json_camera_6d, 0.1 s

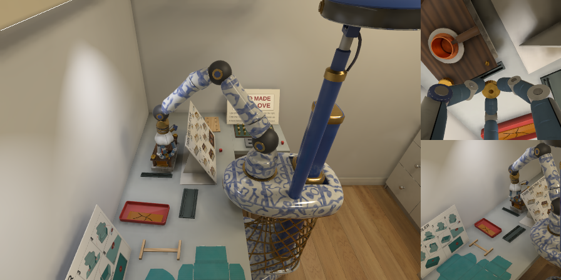R -227 74 1283, -1 79 62, 49 55 -68, 20, tips 0 -18 146, 16 9 146, -15 9 146. Base. Camera 993, 1 -78 -62
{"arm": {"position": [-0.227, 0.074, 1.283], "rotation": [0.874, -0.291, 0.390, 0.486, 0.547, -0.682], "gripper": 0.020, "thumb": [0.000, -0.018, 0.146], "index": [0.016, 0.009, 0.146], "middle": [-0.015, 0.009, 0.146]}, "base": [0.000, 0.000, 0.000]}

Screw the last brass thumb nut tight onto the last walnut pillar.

{"arm": {"position": [-0.222, 0.063, 1.298], "rotation": [0.748, -0.403, 0.528, 0.664, 0.471, -0.581], "gripper": 0.005, "thumb": [0.000, -0.010, 0.143], "index": [0.006, 0.003, 0.142], "middle": [-0.007, 0.004, 0.142]}, "base": [0.000, 0.000, 0.000]}
